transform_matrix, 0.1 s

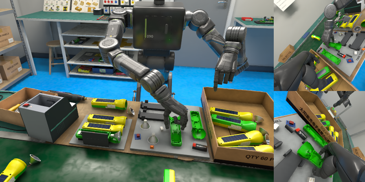R 594 97 784, 18 0 -98, 1 100 0, 30, tips 15 15 125, 15 77 125, 6 43 74, -10 40 66, -21 39 59. L 458 272 919, 0 0 -100, -91 42 0, 39, tips 15 -10 124, 15 -83 125, 6 -44 74, -10 -40 66, -22 -39 60. Camera 1252 2 1322, -86 -9 -50, -10 99 1
right matrix: -0.984 0.005 0.180 0.594 0.005 1.000 -0.003 0.097 -0.180 -0.002 -0.984 0.784; gripper: 0.030; thumb: 0.015 0.015 0.125; index: 0.015 0.077 0.125; middle: 0.006 0.043 0.074; ring: -0.010 0.040 0.066; little: -0.021 0.039 0.059
left matrix: -0.417 -0.909 0.005 0.458 -0.909 0.417 -0.002 0.272 -0.001 -0.005 -1.000 0.919; gripper: 0.039; thumb: 0.015 -0.010 0.124; index: 0.015 -0.083 0.125; middle: 0.006 -0.044 0.074; ring: -0.010 -0.040 0.066; little: -0.022 -0.039 0.060

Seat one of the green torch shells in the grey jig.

right matrix: -0.984 0.005 0.180 0.594 0.005 1.000 -0.003 0.097 -0.180 -0.002 -0.984 0.785; gripper: 0.024; thumb: 0.015 0.018 0.125; index: 0.015 0.072 0.125; middle: 0.006 0.043 0.075
left matrix: -0.417 -0.909 0.004 0.458 -0.909 0.417 -0.002 0.272 0.000 -0.005 -1.000 0.919; little: -0.021 -0.039 0.059
